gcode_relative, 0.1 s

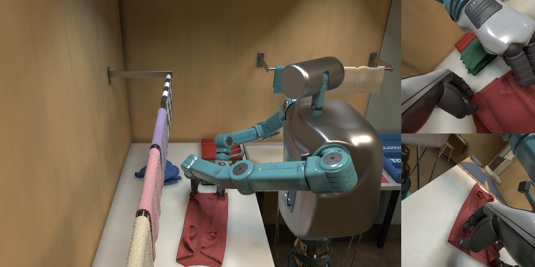R 364 -192 37, 0 0 -100, 22 98 0, 25, tips 15 27 125, 21 66 125, 4 66 126. L 486 -201 38, -1 0 -100, -4 100 0, 17, tips 16 -31 124, 21 -62 125, 4 -64 125. Base. Camera 478 1131 986, -1 -89 -45, -100 1 0

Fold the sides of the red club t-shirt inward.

T1 G91 G1 X0.8 Y-0.7 Z-0.8 A0.0 B0.0 C0.0 S24.7
T2 G91 G1 X0.8 Y-0.1 Z0.2 A-0.1 B-0.4 C0.1 S23.4
